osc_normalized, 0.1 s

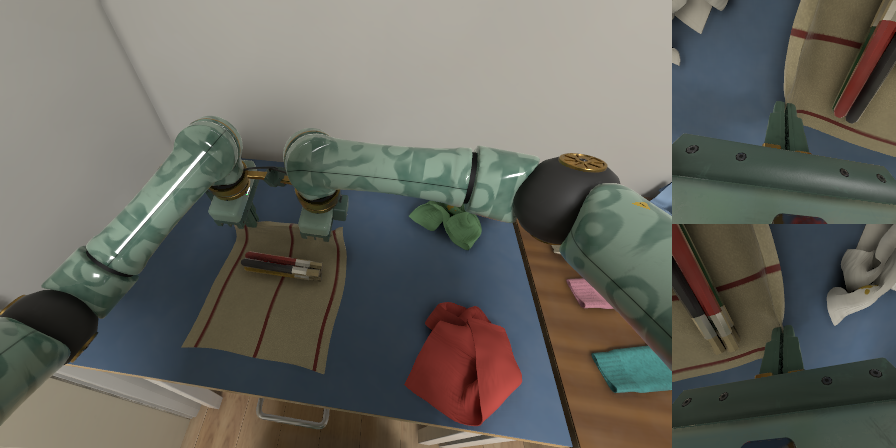R 523 23 829, 18 -4 -98, 97 -17 19, 2. L 549 169 830, 18 -3 -98, -97 15 -18, 2. Base. Head 0 52. Camera 166 0 1306, 62 0 -79, 0 -100 0

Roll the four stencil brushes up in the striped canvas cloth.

[-0.024, 0.003, 0.027, -0.009, -0.048, 0.000, 0.94, -0.027, 0.004, 0.027, -0.006, -0.038, 0.000, 0.95, 0.000, 0.000, 0.000, 0.000, 0.000]
